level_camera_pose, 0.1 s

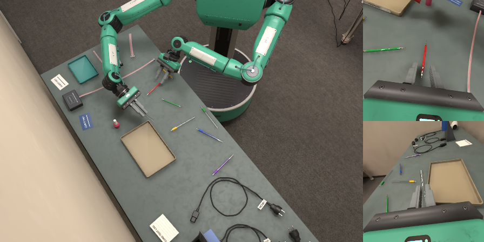R -175 1381 712, 70 36 -62, -68 6 -73, 10. L -108 1434 932, -47 70 -53, -74 0 67, 30. Camera 1472, 0 90 44, 100 0 0
R456845428570536438432506427010 L473859483453570447426500567030

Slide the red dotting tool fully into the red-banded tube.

R456845428570537438432506427007 L473859484452570447426500567030
